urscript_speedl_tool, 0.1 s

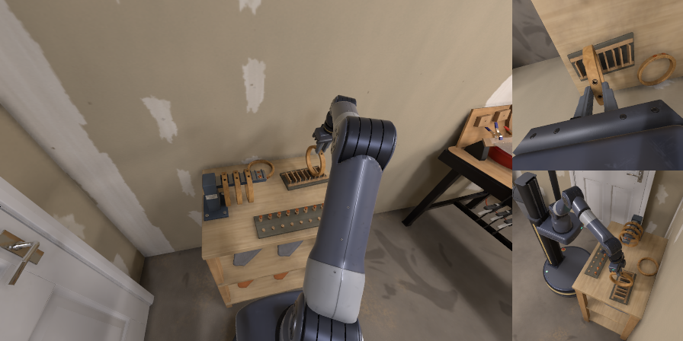R 282 503 672, -5 97 23, -97 1 -26, 19. Base. Head -10 43. Camera 711, 0 68 73, 100 0 0

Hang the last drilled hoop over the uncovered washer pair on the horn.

speedl(in_tool([0.057, 0.228, -0.017, -0.02, 0.30, 0.10]), a=5)
rq_move(255)
set_base([0.000, 0.000, 0.00])
set_head([0.00, 0.00])
